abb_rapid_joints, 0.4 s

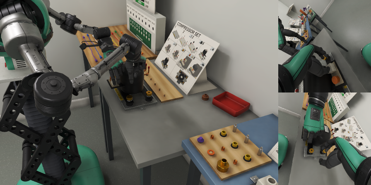R joints 17 61 -22 119 79 -65 -27, 397 -200 987, 0 0 -100, 48 88 0, 34, tips 15 22 124, 24 71 125, 6 71 125, -10 40 66, -21 39 59. L joints 47 25 -72 110 52 -62 -18, 344 -90 930, 17 2 -99, 0 100 2, 37, tips 13 -21 124, 24 -72 126, 6 -72 125, -10 -40 66, -21 -40 59. Torso joints 357. Base. Camera 109 -1034 1485, 30 78 -55, 93 -36 -1
T_ROB_R: MoveAbsJ [16.7,61.3,-22.1,119.3,79.4,-65.5,-26.9], vmax, fine, tool0;
T_ROB_R: g_MoveTo 33.7;
T_ROB_R: Set_thumb [15.3,22.2,124.1];
T_ROB_R: Set_index [24.2,70.7,125.1];
T_ROB_R: Set_middle [6.3,71.0,125.1];
T_ROB_R: Set_ring [-9.6,40.0,66.0];
T_ROB_R: Set_little [-21.3,38.9,59.2];
T_ROB_L: MoveAbsJ [47.1,25.2,-72.1,110.0,52.3,-62.1,-18.2], vmax, fine, tool0;
T_ROB_L: g_MoveTo 36.6;
T_ROB_L: Set_thumb [13.5,-20.6,124.0];
T_ROB_L: Set_index [24.0,-72.5,125.7];
T_ROB_L: Set_middle [6.1,-71.9,125.0];
T_ROB_L: Set_ring [-10.1,-40.3,65.6];
T_ROB_L: Set_little [-21.1,-39.6,59.0];
Set_torso [356.8];
Set_base [0.0,0.0,0.0];

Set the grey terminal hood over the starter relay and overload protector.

T_ROB_R: MoveAbsJ [16.6,61.6,-21.9,119.6,79.4,-65.4,-26.8], vmax, fine, tool0;
T_ROB_R: g_MoveTo 33.2;
T_ROB_R: Set_thumb [15.1,22.2,124.0];
T_ROB_R: Set_ring [-9.6,40.0,66.1];
T_ROB_R: Set_little [-21.1,38.9,59.2];
T_ROB_L: MoveAbsJ [47.5,26.2,-70.9,111.7,54.0,-62.6,-18.1], vmax, fine, tool0;
T_ROB_L: g_MoveTo 35.6;
T_ROB_L: Set_thumb [17.6,-22.0,125.5];
T_ROB_L: Set_index [24.0,-74.5,125.7];
T_ROB_L: Set_middle [6.1,-74.9,126.0];
T_ROB_L: Set_little [-20.8,-39.6,59.2];
Set_base [0.1,0.0,0.0];
